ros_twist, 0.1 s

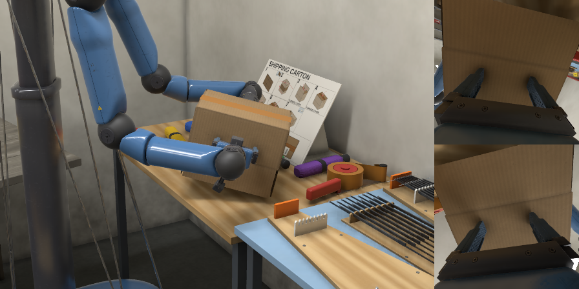R 453 -145 175, 8 98 -17, -97 12 23, 94. L 479 69 175, -16 -97 -17, 97 -12 -23, 94. Base. Camera 403 -1907 821, 0 94 -34, 100 0 0

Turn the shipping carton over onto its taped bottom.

right_twist: {linear: {x: -0.021, y: 0.003, z: 0.062}, angular: {x: 0.30, y: 0.92, z: -0.15}}
right_gripper: {position: 0.094}
left_twist: {linear: {x: -0.026, y: -0.002, z: 0.072}, angular: {x: -0.10, y: 0.96, z: 0.10}}
left_gripper: {position: 0.094}
cmd_vel: {linear: {x: 0.000, y: 0.000}, angular: {z: 0.00}}
